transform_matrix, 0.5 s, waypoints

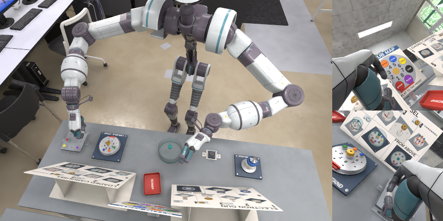R 735 -383 50, 6 2 -100, 91 42 6, 2, tips 24 40 133, 27 72 135, 9 54 84. L 701 249 175, 76 -13 -64, -63 12 -77, 14, tips 24 -34 133, 26 -83 136, 9 -54 93. Camera 1058 344 1104, -53 -26 -81, -42 91 -2
right matrix: -0.417 0.907 0.057 0.735 0.909 0.417 0.015 -0.383 -0.010 0.058 -0.998 0.050; gripper: 0.002; thumb: 0.024 0.040 0.133; index: 0.027 0.072 0.135; middle: 0.009 0.054 0.084
left matrix: -0.174 -0.630 0.757 0.701 -0.985 0.116 -0.130 0.249 -0.006 -0.768 -0.641 0.175; gripper: 0.014; thumb: 0.024 -0.034 0.133; index: 0.026 -0.083 0.136; middle: 0.009 -0.054 0.093

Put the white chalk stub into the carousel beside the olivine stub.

right matrix: -0.713 0.700 0.041 0.720 0.701 0.713 0.029 -0.290 -0.009 0.049 -0.999 0.070; gripper: 0.000; thumb: 0.025 0.052 0.128; index: 0.029 0.060 0.129; middle: 0.009 0.055 0.080
left matrix: -0.174 -0.631 0.756 0.701 -0.985 0.116 -0.130 0.249 -0.005 -0.767 -0.641 0.174; gripper: 0.015; thumb: 0.024 -0.033 0.133; index: 0.025 -0.083 0.135
